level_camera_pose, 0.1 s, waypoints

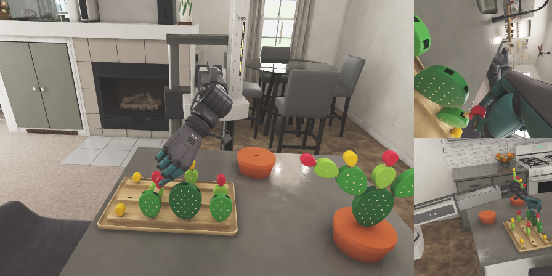R -96 364 530, -64 77 2, -5 -2 -100, 0, tips 16 33 122, 17 61 122, 7 33 70, -8 29 65, -17 31 57. Base. Camera 507, 1 43 90, 100 -2 0
R476591382436577502495498400000t500500500i500500500m500500500r500500500l500500500 B500500500

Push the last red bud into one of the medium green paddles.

R475593383436577502495498400001t501513495i501488497r500500499l501499501
